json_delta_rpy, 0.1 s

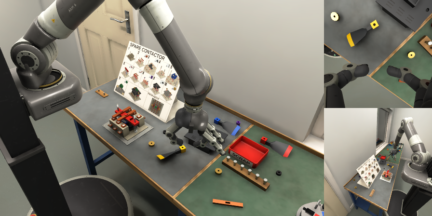R 369 -431 138, -2 5 -100, 66 -75 -5, 36, tips 0 -31 158, 30 125 157, 0 29 160, -30 124 157. Base. Camera -154 -890 831, 52 60 -60, 75 -66 -1

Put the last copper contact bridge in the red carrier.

{"arm": {"position": {"x": 0.6, "y": -26.4, "z": -3.8}, "rotation": {"roll": 0.2, "pitch": -0.2, "yaw": -9.1}}}
